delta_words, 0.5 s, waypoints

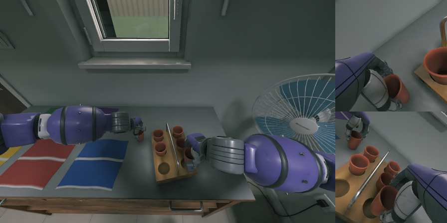R 97 436 224, 0 100 0, -20 0 98, 47, tips 15 13 124, 24 75 126, 6 74 125, -10 43 56. L -156 495 376, 0 100 0, -1 0 -100, 47, tips 15 -14 124, 24 -76 125, 6 -76 125, -11 -43 56. Base. Head 0 42. Camera 1357, 0 67 74, 100 0 0

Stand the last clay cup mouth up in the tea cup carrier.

R left 10 down 2 near 4 tipaway 0 close 15t499516498i500493499m500492498r500501500 L right 0 close 15t501484498i499509499m500508498r500500500 B500500500
